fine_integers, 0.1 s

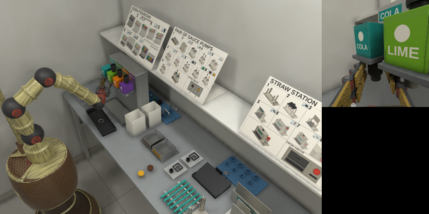R 659 201 231, 68 73 -2, 73 -68 -1, 44. Base. Camera -65 -1351 1398, 47 60 -65, 78 -63 -2
65927,20080,23110,-17593,-7554,-17175,4422,0,0,0

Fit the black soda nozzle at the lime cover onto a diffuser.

62922,17945,23400,-18067,-7015,-17613,4423,2,13,1
